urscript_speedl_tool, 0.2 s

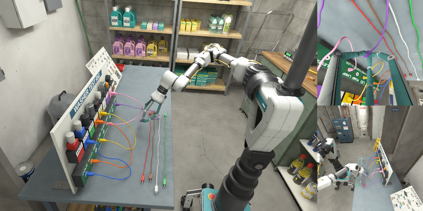R -45 711 858, -45 86 -24, 40 -5 -92, 4, tips 0 -19 197, 2 1 200, -4 1 201. Base. Camera 783, 3 57 82, 100 -6 0

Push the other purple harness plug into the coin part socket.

speedl(in_tool([-0.214, -0.059, -0.064, 0.29, 0.02, 0.37]), a=5)
rq_move(141)
set_thumb([0.000, 0.000, 0.000])
set_index([0.000, 0.000, 0.000])
set_middle([0.000, 0.000, 0.000])
set_base([0.000, 0.000, 0.00])
